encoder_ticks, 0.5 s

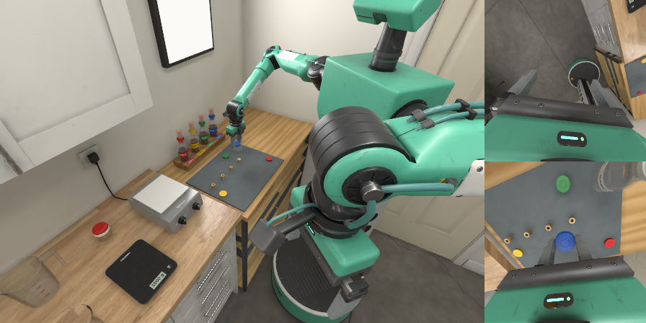R joints 48 84 -81 116 -109 63 -87, 396 -470 169, 0 0 -100, -84 -54 0, 40. L joints -24 127 29 95 123 -87 21, 541 450 589, 0 0 -100, 0 -100 0, 110. Torso joints 887. Base. Camera 689 583 932, -23 -74 -64, -95 30 -1
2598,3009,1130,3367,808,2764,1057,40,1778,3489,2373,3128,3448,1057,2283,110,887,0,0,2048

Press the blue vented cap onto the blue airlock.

2645,3055,1200,3225,951,2828,834,30,1778,3489,2373,3128,3448,1057,2283,110,887,0,0,2048
